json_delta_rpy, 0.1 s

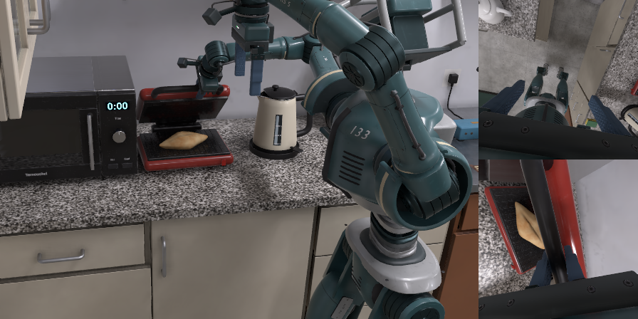R 324 -664 263, 12 -63 -77, 3 -77 63, 22. L 353 -10 526, 0 0 -100, 0 -100 0, 110. Camera 668 1105 915, -24 -86 -44, -97 24 5

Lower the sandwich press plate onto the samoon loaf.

{"right": {"position": {"x": -1.2, "y": 14.5, "z": -18.8}, "rotation": {"roll": 1.8, "pitch": 0.3, "yaw": -0.4}, "grip": 0.18}}
